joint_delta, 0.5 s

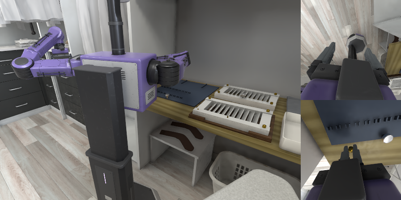R joints 94 2 75 63 -52 -93 99, 555 42 76, 1 1 -100, -21 -98 -1, 16. L joints 90 141 121 125 -6 -153 103, 147 536 289, 0 0 -100, 77 -64 0, 94. Torso joints 809. Base. Camera -625 -489 528, 82 40 -40, 43 -90 -2

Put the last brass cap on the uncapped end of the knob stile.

R572779481861473511569484 L500500501500500500500500 B500500500
